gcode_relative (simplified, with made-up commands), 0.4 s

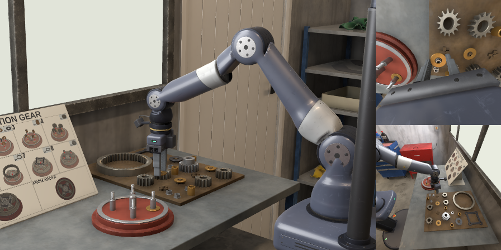R 602 100 83, 0 0 -100, 35 -94 0, 38. Base. Camera -532 1415 673, 60 -76 -25, -78 -62 2

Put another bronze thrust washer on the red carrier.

G91 G1 X-10.7 Y89.8 Z19.5 A0.2 B-0.4 C8.7 S28.5
